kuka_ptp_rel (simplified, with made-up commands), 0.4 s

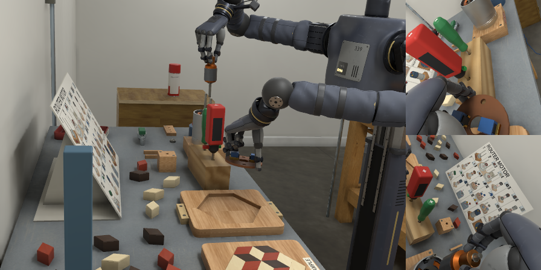R joints 94 56 -71 115 81 -78 33, 516 -182 318, 0 0 -100, 89 45 0, 15, tips 16 30 124, 23 61 125, 7 61 126, -10 43 56, -22 42 51. L joints 67 46 -69 86 99 -65 -45, 567 176 111, 0 0 -100, -24 97 0, 91, tips 14 6 124, 24 -100 126, 6 -99 126, -10 -43 56, -22 -42 51. Torso joints 748. Base. Camera 1147 1190 509, -40 -87 -28, -92 39 7

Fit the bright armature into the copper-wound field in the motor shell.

R: PTP_REL {A1 -6.31, A2 1.69, A3 -2.25, A4 2.99, A5 -6.25, A6 5.33, A7 1.51}
R: GRIP(0.5)
L: PTP_REL {A1 -0.04, A2 0.07, A3 0.02, A4 0.05, A5 0.03, A6 0.03, A7 -0.05}
L: GRIP(76.2)
